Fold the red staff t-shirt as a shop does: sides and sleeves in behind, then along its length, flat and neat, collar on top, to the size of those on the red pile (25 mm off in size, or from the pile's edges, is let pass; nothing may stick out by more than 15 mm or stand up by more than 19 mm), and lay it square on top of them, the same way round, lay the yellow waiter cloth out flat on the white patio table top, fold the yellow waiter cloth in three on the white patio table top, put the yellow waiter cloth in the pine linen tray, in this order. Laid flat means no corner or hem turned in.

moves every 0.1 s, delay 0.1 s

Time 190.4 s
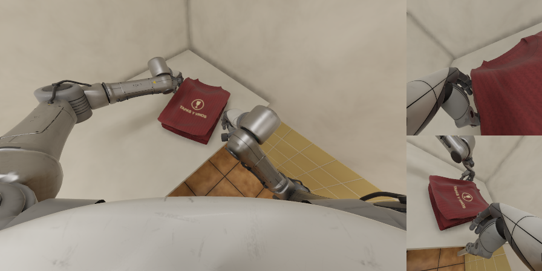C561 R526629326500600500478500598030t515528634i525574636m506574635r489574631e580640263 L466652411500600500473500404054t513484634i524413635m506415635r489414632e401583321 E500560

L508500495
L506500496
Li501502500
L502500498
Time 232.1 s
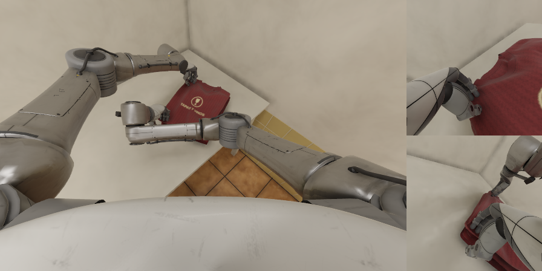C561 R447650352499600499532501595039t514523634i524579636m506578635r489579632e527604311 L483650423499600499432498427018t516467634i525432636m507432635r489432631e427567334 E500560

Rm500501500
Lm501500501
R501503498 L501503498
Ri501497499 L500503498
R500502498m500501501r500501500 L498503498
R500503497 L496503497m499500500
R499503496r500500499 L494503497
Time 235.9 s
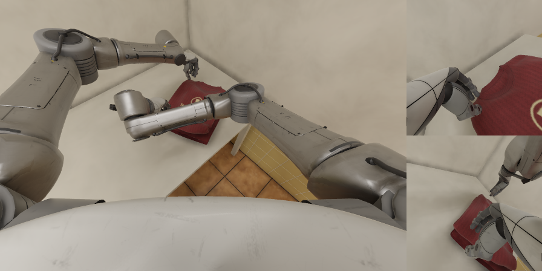C561 R454634346500600500529501596040t514523634i525579636m507578635r489579632e535585325 L487636419499600499433499426018t516467634i525433635m507432636r489432631e420556334 E500560

R522495490500499500500e519484512 L524494489501498500500
R524495489500499500500e521482512 L527495488
R525496489500498499500e521480511 L528496488500499499500
R525497489e521481510 L528498487501498499500
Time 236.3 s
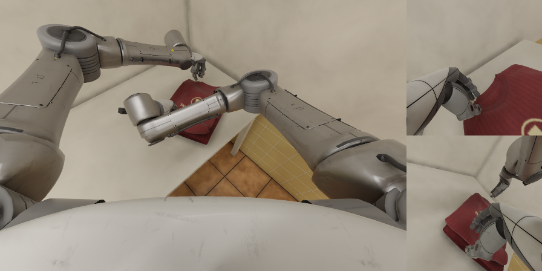C561 R463633342500600501527499596040t514523634i525579636m507578635r489579632e544577330 L498634415500600500434499425018t516467634i525433635m507432636r489432631e423555335 E500560

R525498490499498500500e520478510 L527499486501498500500
R524498491e520478509 L527501486
R524499492499498499500e519477508 L528502486500499500500
R524500492500498499500e517476507 L527504486
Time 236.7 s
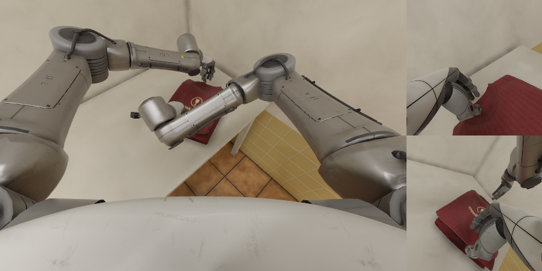C561 R473632338499600500525500597040t514523634i525579636m507578635r489579632e552568334 L509634409500600500436500423018t516467634i525433635m507432636r489432631e427556336 E500560

R523500492500498500500e516479505 L527505486500499500500
R522501493499498500500e519487503 L526506487
R520501494499498499500e517495501 L523506487500499500500
R517501495499498499500e515499500 L519506489
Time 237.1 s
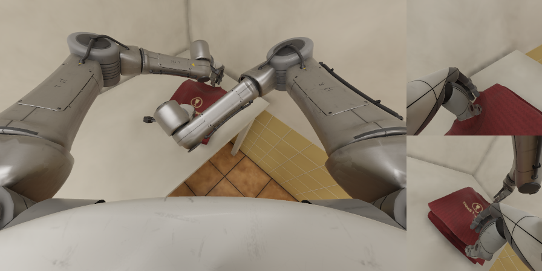C561 R483633336500600500522500598040t514523634i525579636m507578635r489579632e559562335 L520637404499600500437500422018t516467634i525433635m507432636r489432631e434560336 E500560

R511501496e512499500 L513504492
R507501497500499500500 L508503494
hold
hold
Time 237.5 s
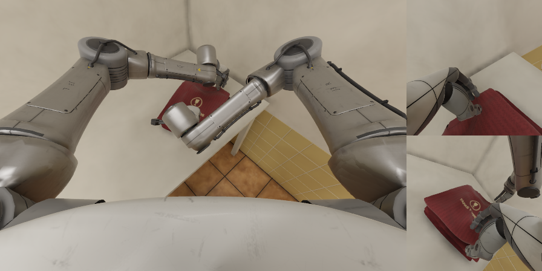C561 R486634335500600500520500598040t514523634i525579636m507578635r489579632e563562335 L524639402499600500438500422018t516467634i525433635m507432636r489432631e436562336 E500560

hold
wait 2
R499500499 L499499499
hold
hold
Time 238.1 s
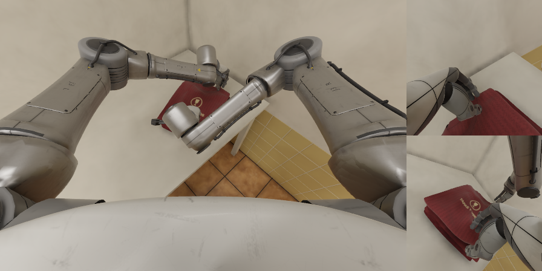C561 R486634335500600500520500598040t514523634i525579636m507578635r489579632e562562335 L524639402500600500438500422018t516467634i525433635m507432636r489432631e436562336 E500560

R500499499
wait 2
R503499498500499500500
R506498497500498500500
R512498495500497500500
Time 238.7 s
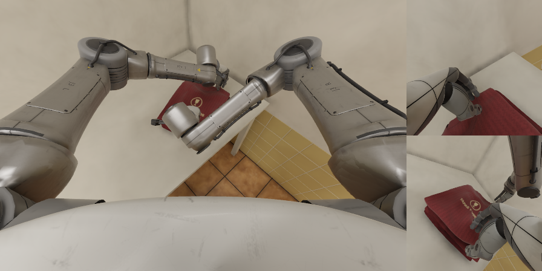C561 R487634335500600500519500598040t514523634i525579636m507578635r489579632e564562335 L524639402500600500438500422018t516467634i525433635m507432636r489432631e436562336 E500560

R517498492500496500500
R522498492500494500500
R525498491500493500500e528491498
R527498492500493500500 L500500499
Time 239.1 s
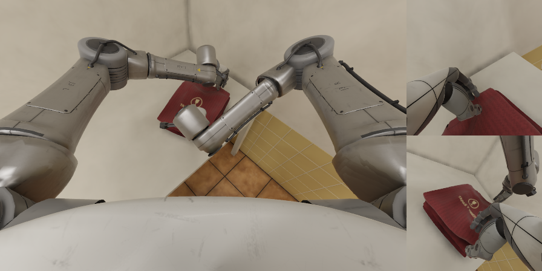C561 R495633332500600500511500599040t514523634i525579636m507578635r489579632e574560335 L524639402500600500438500422018t516467634i525433635m507432636r489432631e436562336 E500560

R527499492500493500500
R527501493500493499500
R526501494500493499500
R523501495500493500500e530493491
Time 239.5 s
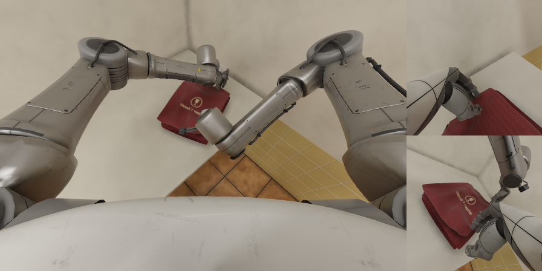C561 R507633329500600500501500600040t514523634i525579636m507578635r489579632e587557332 L524639402500600500438500422018t516467634i525433635m507432636r489432631e436562336 E500560

R520501495499494500500e526493491
R514501497499496500500e521494493
R508500498500498500500e512496496
hold
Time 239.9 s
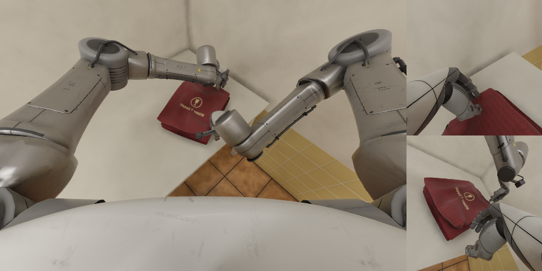C561 R514634328500600500493500600040t514523634i525579636m507578635r489579632e596555329 L524639402499600500438500422018t516467634i525433635m507432636r489432631e436562336 E500560

R500499499
hold
hold
R497500500
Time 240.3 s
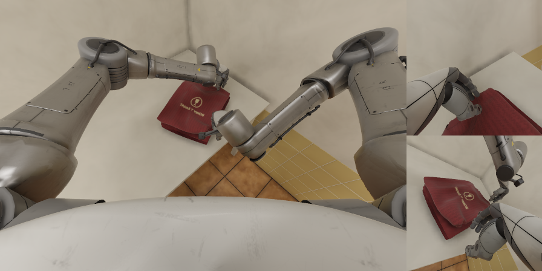C561 R515633328500600500492500600040t514523634i525579636m507578635r489579632e596555329 L524639402500600500438500422018t516467634i525433635m507432636r489432631e436562336 E500560

R495500501500501500500
R490500504500503500500 L500501498500499499500
R486500507500504500500 L500503498
R483500508500505500500 L500505498
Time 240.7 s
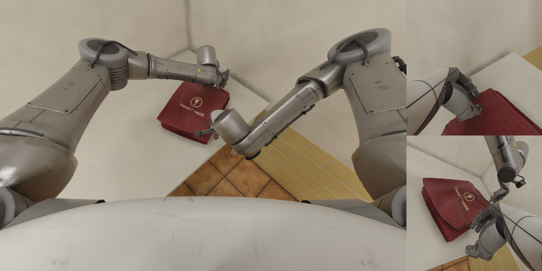C561 R511634330500600500496500600040t514523634i525579636m507578635r489579632e592556330 L524640402500600500438500421018t516467634i525433635m507432636r489432631e436563336 E500560

R481501509500506500500 L500506498
R479502508500506500500e475502507 L500508497
R480503508501506500500e474503506 L501509498
R481506508501507500500 L501510498
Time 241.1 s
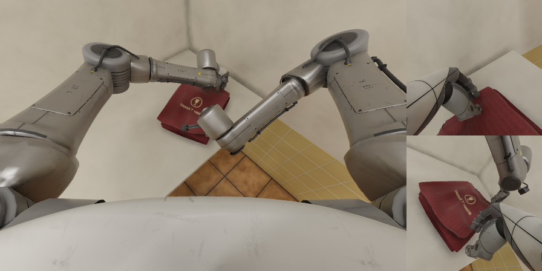C561 R503635334500600500505500600040t514523634i525579636m507578635r489579632e582558333 L525644402500600500438500421018t516467634i525433635m507432636r489432631e437566335 E500560

R482509507500507500500 L501511498500500501500
R485511505499506500500 L501511498
R489510503499504500500 L501509499
R493508501500503500500 L500506499499500500500
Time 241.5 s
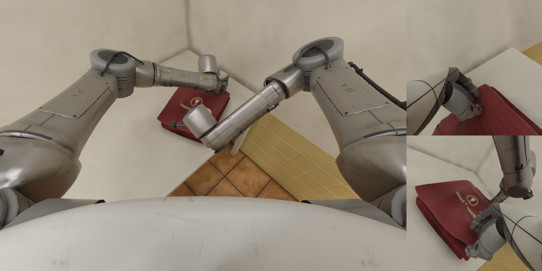C561 R496640337500600498514502599040t514523634i525579636m507578635r489579632e574563334 L525649402499600499438499421018t516467634i525433635m507432636r489432631e439569335 E500560

R495504501 L500504498
R497502500500501500500
hold
hold
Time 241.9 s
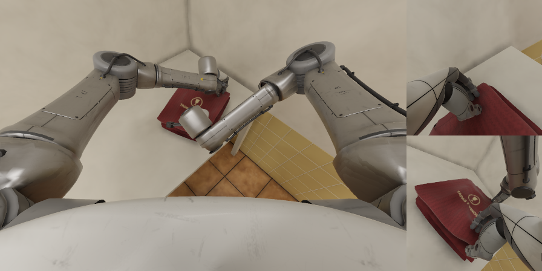C561 R495641337500600498516502599040t514523634i525579636m507578635r489579632e572564334 L525650402499600498438498421018t516467634i525433635m507432636r489432631e440569335 E500560

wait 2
L500502499
hold
L499502498
hold
L499503499
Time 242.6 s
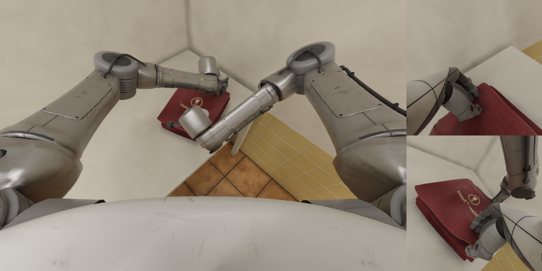C561 R495641337500600498516502599040t514523634i525579636m507578635r489579632e572564334 L525650402499600498438498421018t516467634i525433635m507432636r489432631e440570335 E500560

hold
L500502498
Lt500499499
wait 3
Lt500499500
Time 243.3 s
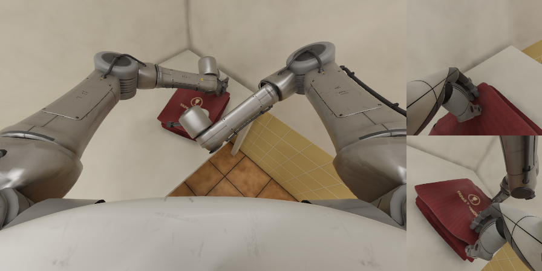C561 R495641337500600498516502599040t514523634i525579636m507578635r489579632e572564334 L525650402499600498438498421018t516467634i525433635m507432636r489432631e441570335 E500560

R500501499
R501504499500500501500 L500503499t500499501
R500507498
R500508497
R499508496 L499503498
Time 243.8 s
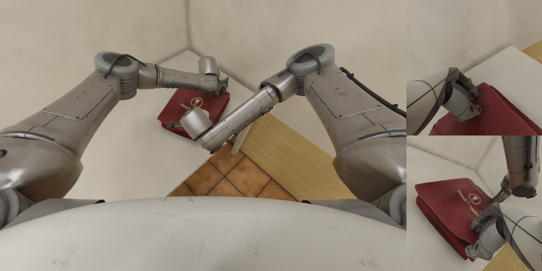C561 R495644337499600498516502599040t514523634i525579636m507578635r489579632e573567334 L525650402499600498438498421018t516467634i525433635m507432636r489432631e441570335 E500560

R498508495
R497508494e496504500
R497508494
R498507495
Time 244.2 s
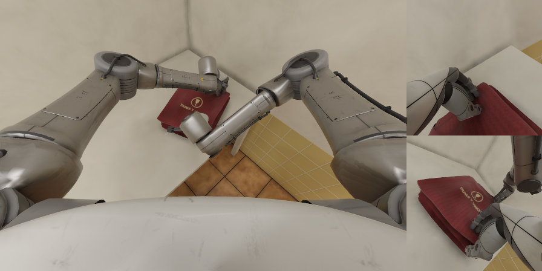C561 R494647335499600498516502599040t514523634i525579636m507578635r489579632e571569334 L525650402499600498438498421018t516466634i525433635m507432636r489432631e440570335 E500560

R499506495
R499504496
hold
Ri500499499
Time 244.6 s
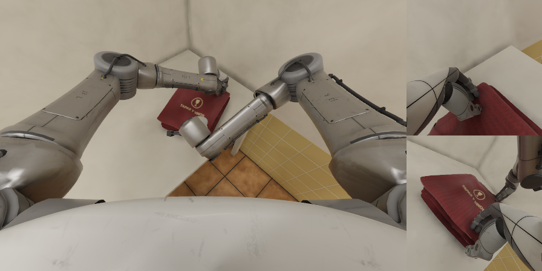C561 R494650334499600498516502599041t514523634i525580636m507579635r489579632e570571333 L525650402499600498438498421018t516466634i525433635m507432636r489432631e440570335 E500560

Ri500498499m499500500
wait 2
R499501499m500499500
hold
R500502499 Lt500500499
R500502498
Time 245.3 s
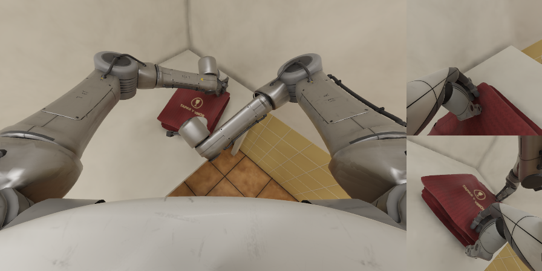C561 R493650334499600498516502599040t514523634i525579635m506579635r489579632e570571333 L525650402499600498438498421018t516466634i525433635m507432636r489432631e440570335 E500560

Ri500499501
R500502497
R499503497 Lt500500501
Ri500498500m501498500
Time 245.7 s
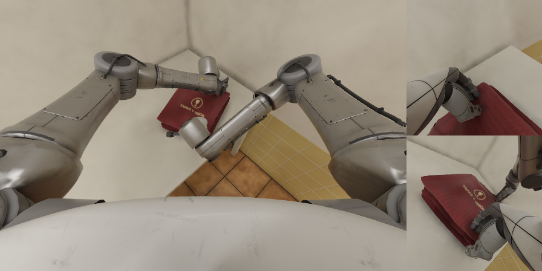C561 R493650333499600499516501599041t514523634i525579636m506580635r489579632e569572333 L525650402499600498438498421018t516467633i525433635m507432636r489432631e440570335 E500560

hold
R500503497
hold
R500503498m500498500
Ri500497499
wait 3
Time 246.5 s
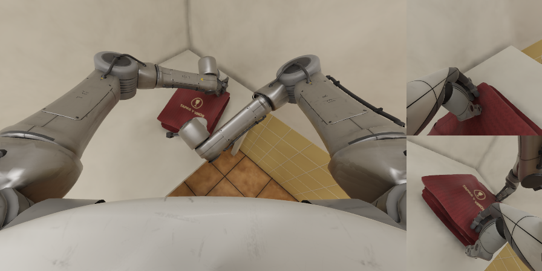C561 R493650333499600499516501599040t514523634i525579635m507579635r489579632e569572333 L525650402499600498438498421018t516467634i525433635m507432636r489432631e440570335 E500560

R500499498m499498500 L500500499t499503500i500496500m500496500r500496500
R500495498 L499494499t499507500i500494500m500494500r500494500
R500486498 L499485498t499507500
R500477499500500500500m500499500 L499475498t499507500
R501473498i500501500m500501500e504481504 L496468498501500500500t500503500
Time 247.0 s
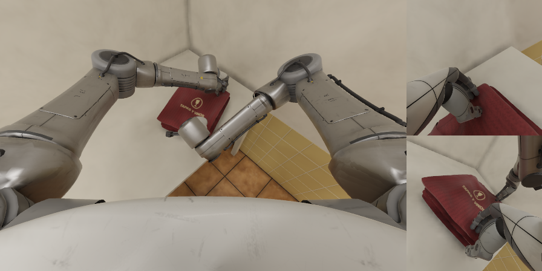C561 R493646332499600498516502599038t514523634i525577635m506577635r489579632e570569333 L525646401499600498438498421030t515473634i525427635m507427636r489426631e438566335 E500560

R502474498500499500500e506480504 L490468498501499500500t500499500
R505481499500498500500 L479475500501498499500
R507488499500498500500 L469484501501497499500
R508493499500498499500 L465490501501497499500e471491497
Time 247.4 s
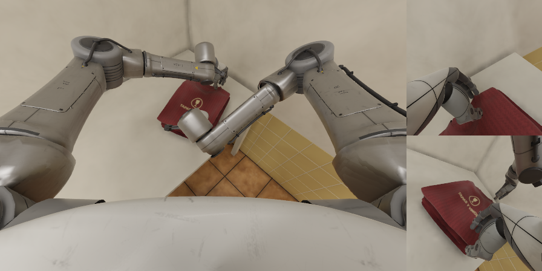C561 R495637333499600499514502599039t514523634i525578635m506578635r489579632e573563334 L518634402500600501440500420030t515473634i525427635m507426636r489426631e428560336 E500560

R508495498501497499500 L464491500501497499500
R509496497501497500500 L463492499501497499500
R510496497500497500500 L463495499501497500500
R510497497500497500500 L464496499501497500500
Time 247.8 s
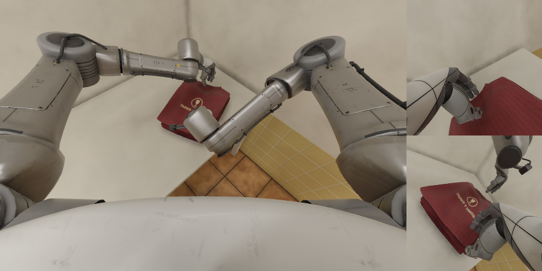C561 R499635332499600499510501599039t514523634i525578635m506578635r489579632e578561334 L503631402501600503444503417030t515473634i525427635m507426636r489426631e414558332 E500560

R510497497500497500500 L464497498500496499500
R511498498500497500500 L464498497500496499500
R512499498500497499500e514493498 L464499496500497500500e476494490
R512499497500496500500e514493497 L464499494500497501500
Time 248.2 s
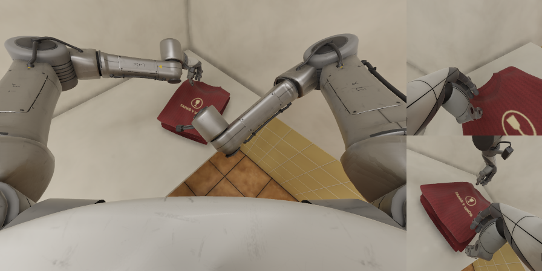C561 R503634331500600499505501600039t514523634i525578635m506578635r489579632e583559333 L487630402502600504449505414030t515473634i525427635m507426636r489426631e401557328 E500560

R512499496500496500500 L464499494500497501500
R513499496500496500500 L464500493499497500500
R513499497500496500500 L464499492499497500500
R514499497500496500500 L464499491500497500500
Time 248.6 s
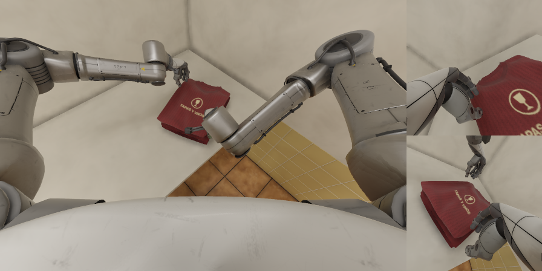C561 R509633330500600499499501600039t514523634i525578635m506578635r489579632e590557331 L471630400502600504453504412030t515473634i525427635m507426636r489426631e389555321 E500560

R515499497500496500500 L465499491500497500500
R515499496500496500500 L465500490499496500500
R514499496500496500500e517493493 L466500490500496500500e481494486
R513500496500496500500e516492494 L469500490500497500500e484493487
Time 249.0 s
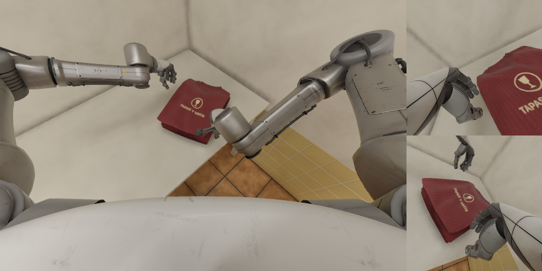C561 R515633329500600499493501600039t514523634i525578635m506578635r489579632e598555328 L455630396502600504458504410030t515473634i525427635m507426636r489426631e379553313 E500560

R512499497500497500500 L473500490e485496486
R509499498500498500500 L482499492500499500500e491498492
R505500499 L489499496500498501500e496498496
R503500499500499500500 L496500498
